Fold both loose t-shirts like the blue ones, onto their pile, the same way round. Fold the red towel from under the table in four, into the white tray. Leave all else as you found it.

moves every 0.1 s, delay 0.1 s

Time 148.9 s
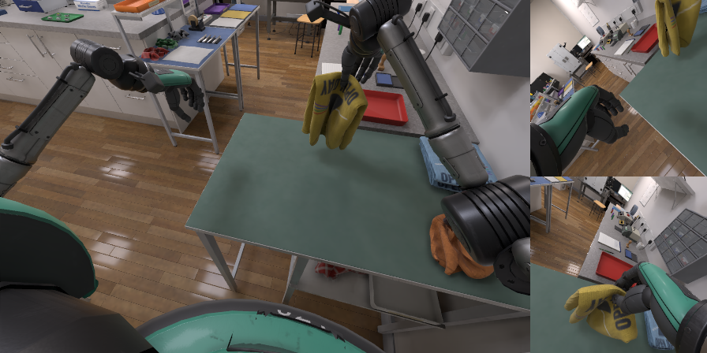C551 R554563382496598521548484586001t515541623i521558625m504557625r488552622l472554610e579560283 L456580372510598515445518418027t515474625i521433625m504432625r487432621l472430609e396568279 E515550

R512491502502510507500e507493500
R513493502502510507500e504496500
R513493502502509507500e506496500
R513493501503509507500e510494499
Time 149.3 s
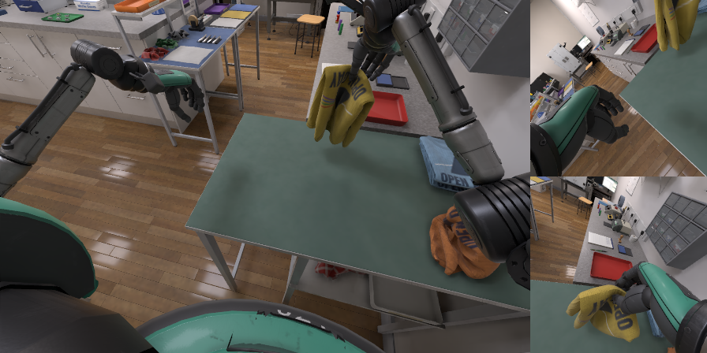C551 R559560383489596525562487578001t514541623i521558625m504557625r488552622l472554610e582558283 L456580372510598515445518418027t515474625i521433625m504432625r487432621l472430609e396568279 E515550

R513494501503509507500
R514494501502509507500
R514495501502510508500
R513494501503510507500e506496499
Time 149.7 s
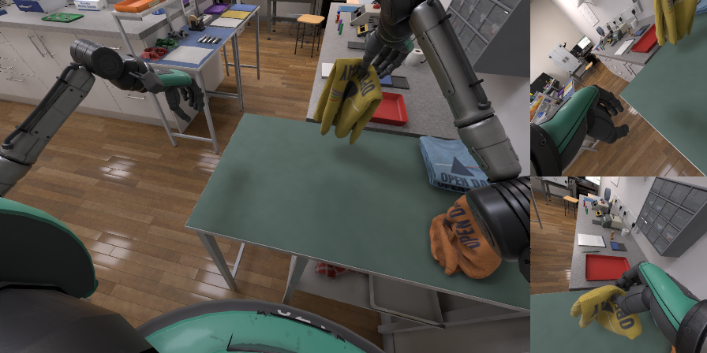C551 R565558384482593531573492567001t514541623i521557625m504557625r488552622l472554610e584557283 L456580372510598515445518418027t515474625i521433625m504432625r487432621l472430609e396568279 E515550

R513494500503509507500e510493499
R513494500502509507500e508495498
R514495500502509507500
R514496500502510507500
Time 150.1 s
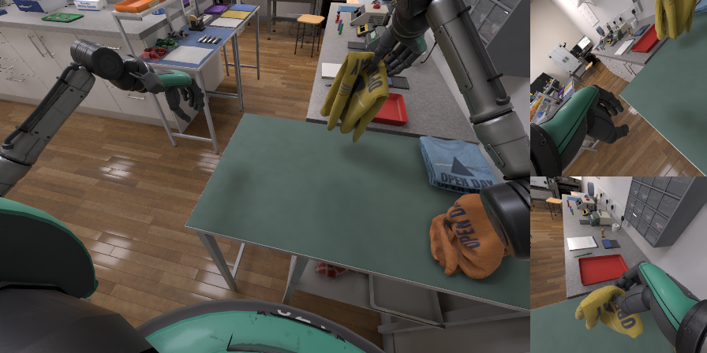C551 R569555384477590536582497558001t514541623i521557625m504557625r488552622l472554610e587555282 L455580372510598515445518418027t515474625i521433625m504432625r487432621l472430609e396568279 E515550

R514497499502510507500
R514496499503509507500
R515496499503509507500
R515496500502510507500
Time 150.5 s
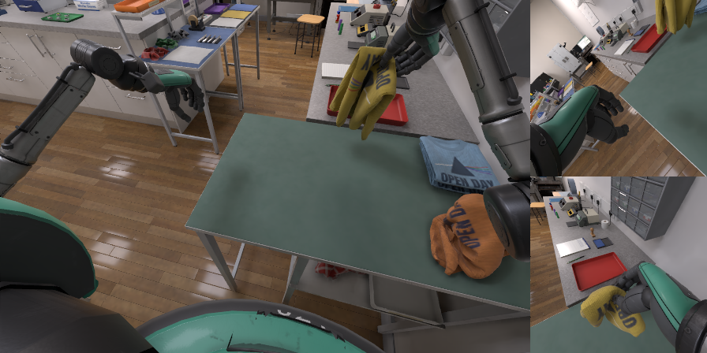C551 R576554384473586543589505545001t514541623i521557625m504557625r488552622l472554610e588556282 L456580372510598515445518418027t515474625i521433625m504432625r487432621l472430609e396568279 E515550

R514496500502510507500
R513496499502509507500
R514497498502509507500
R515498498503510507500
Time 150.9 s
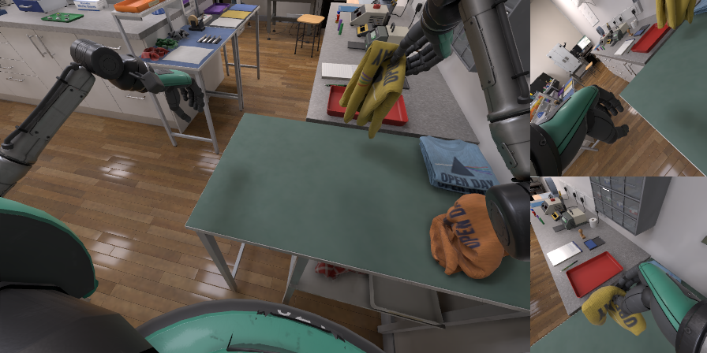C551 R582552384471582550594514533001t514541623i521557625m504557625r488552622l472554610e588556281 L456580372510598515445518418027t515474625i521433625m504432625r487432621l472430609e396568279 E515550

R515498498503510507500
R514498497502509507500
R514498497502509506500
R514499498502510506500
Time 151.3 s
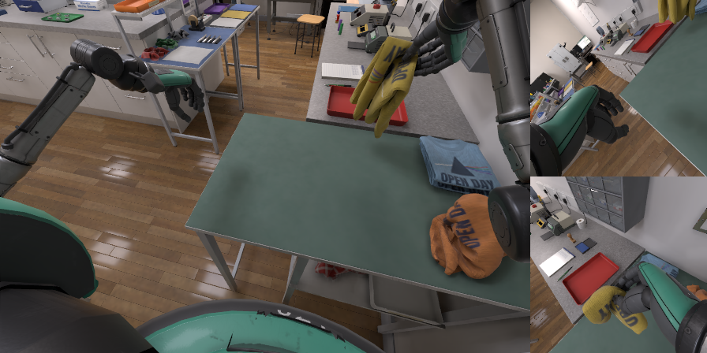C551 R588551384470576557595523519001t514541623i521557625m504557625r488552622l472554610e589557281 L456580372510598515445518418027t515474625i521433625m504432625r487432621l472430609e396568279 E515550

R514499498502510507500
R513498498502509507500
R508498499501505504500
R503499499500502501500
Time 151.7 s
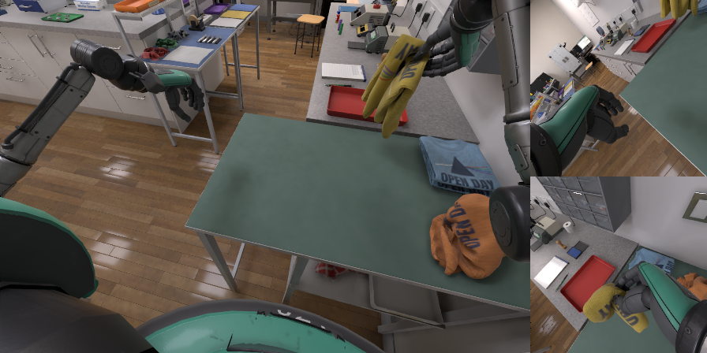C551 R594551383471572563594532507001t513542623i521557625m504557625r488552622l472554610e589557280 L456580372510598515445518418027t515474625i521433625m504432625r487432621l472430609e396568279 E515550

hold
hold
hold
R506500498501504503500
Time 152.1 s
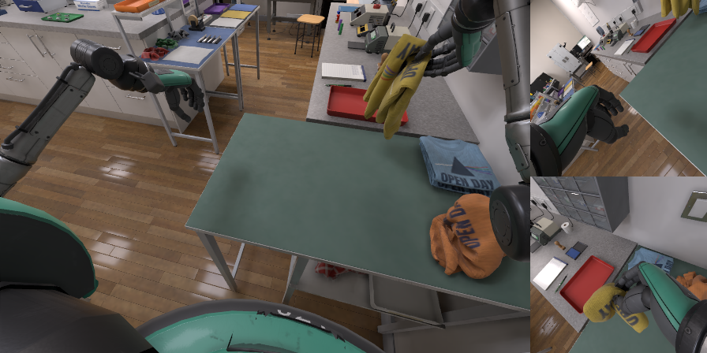C551 R594551383471572563595532506001t513542623i521557625m504557625r488552622l472554610e589557280 L456580372510598515445518418027t515474625i521433625m504432625r487432621l472430609e396568279 E515550

R512500497502508506500
R514501496502510507500e505500497
R514501496502510507500
R514500496502510507500
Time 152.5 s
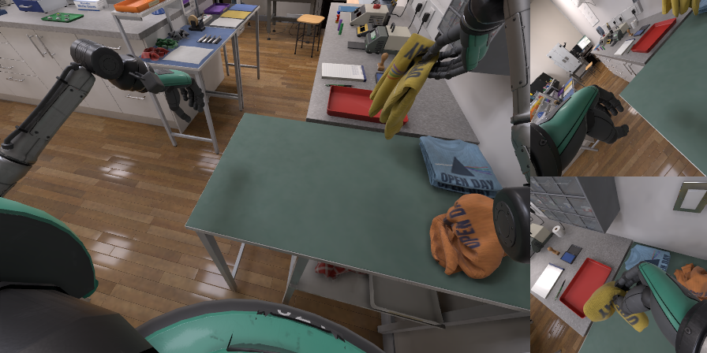C551 R599551382473568568592540496001t513542623i521557625m504557625r488552622l472554610e590557280 L456580372510598515445518418027t515474625i521433625m504432625r487432621l472430609e396568279 E515550

R514500495502510507500
R514500496502509506500
R514501496502509506500
R514502495502510507500
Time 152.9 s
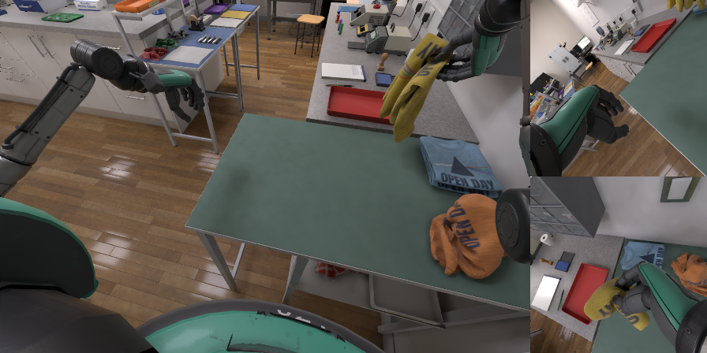C551 R606551381477563574586549485001t513542622i521557625m504557625r488552622l472554610e591558279 L456580372510598515445518418027t515474625i521433625m504432625r487432621l472430609e396568279 E515550

R514503494501510507500
R513503494501510506500
R513503494502510506500
R513502495502510506500
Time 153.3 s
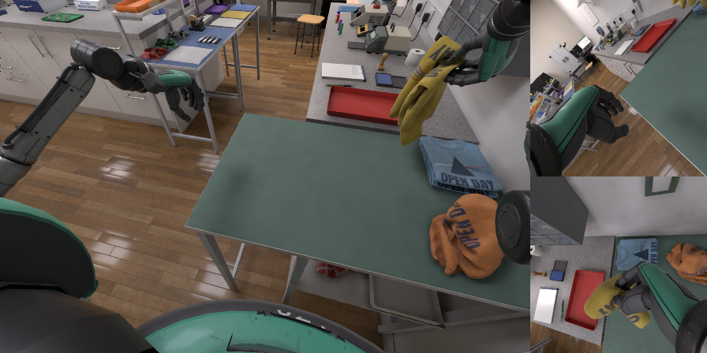C551 R612552379482559578577558474001t513542622i521557625m504557625r488552622l472554610e592558278 L456580372510598515445518418027t515474625i521433625m504432625r487432621l472430609e396568279 E515550

R513502495501510507500
R513503494501510507500
R513503494502510506500
R512504494502510506500
